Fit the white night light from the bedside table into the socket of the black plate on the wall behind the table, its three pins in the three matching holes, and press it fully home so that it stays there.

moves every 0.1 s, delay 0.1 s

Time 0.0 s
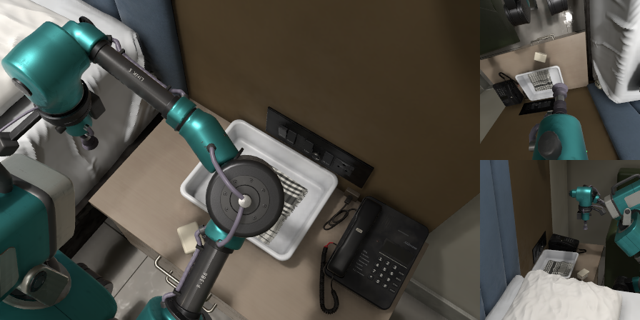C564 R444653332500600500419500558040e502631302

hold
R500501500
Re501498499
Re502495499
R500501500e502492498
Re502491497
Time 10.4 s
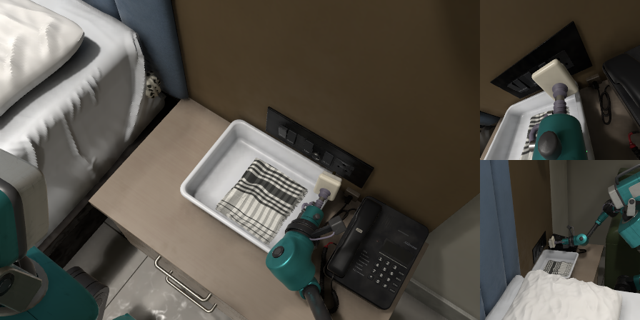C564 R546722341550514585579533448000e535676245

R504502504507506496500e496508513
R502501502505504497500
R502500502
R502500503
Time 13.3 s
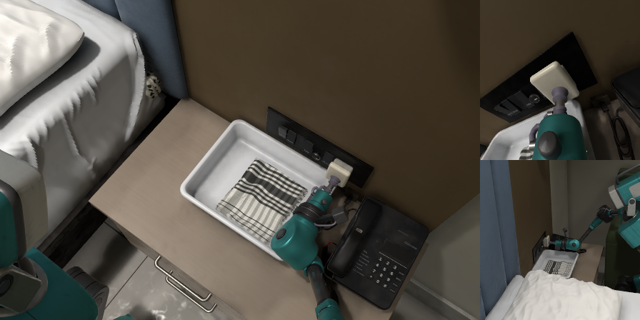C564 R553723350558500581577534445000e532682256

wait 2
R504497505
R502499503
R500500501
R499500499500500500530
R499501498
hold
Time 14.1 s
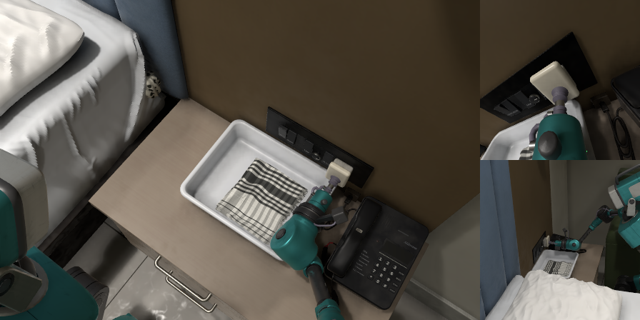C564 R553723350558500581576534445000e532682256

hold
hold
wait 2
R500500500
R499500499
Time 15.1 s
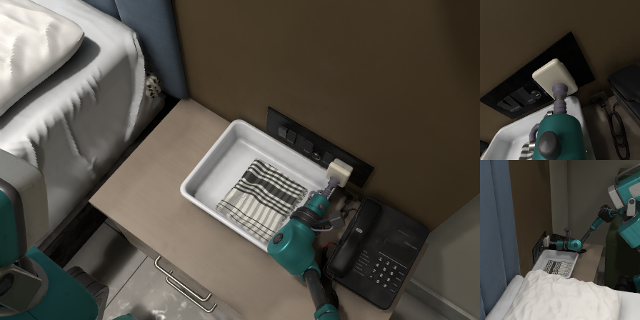C564 R551723347558500581576534445040e533681254

R484492477e504495481
R486491479
R490492484
R493494490
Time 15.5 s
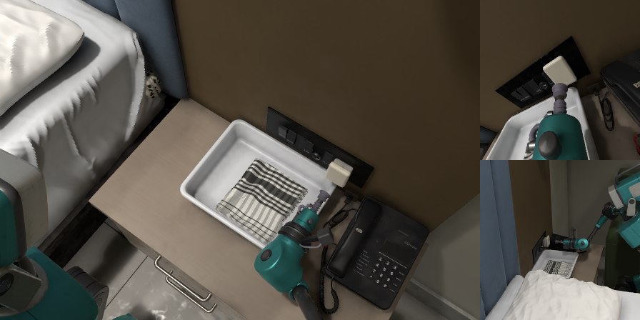C564 R544719337558500581576534445040e534679245

R496497495
hold
hold
hold
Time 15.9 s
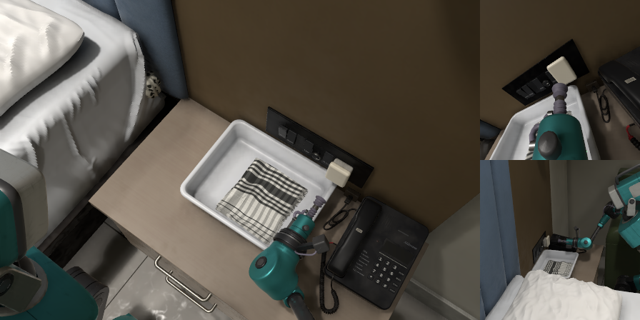C564 R542718334558500581576534445040e535678243

hold
hold
hold
hold
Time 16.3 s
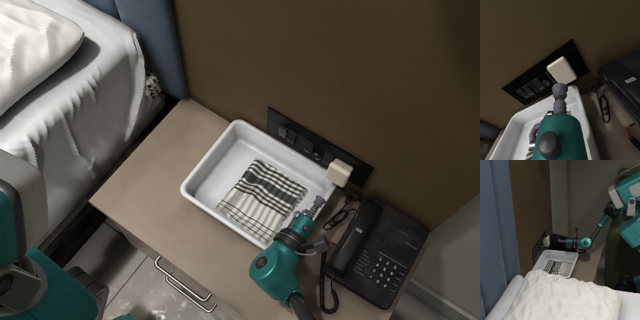C564 R542718335558500581576534445040e535678243

hold
hold
hold
hold
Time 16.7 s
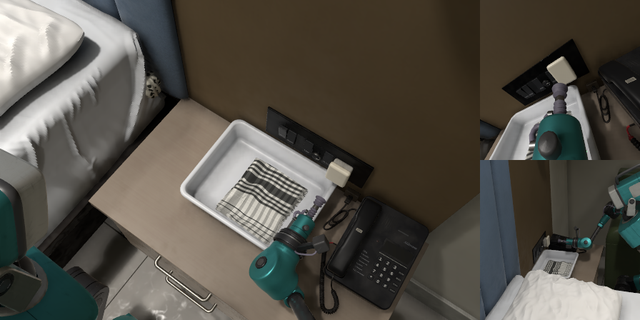C564 R542718335558500581576534445040e534678243

done
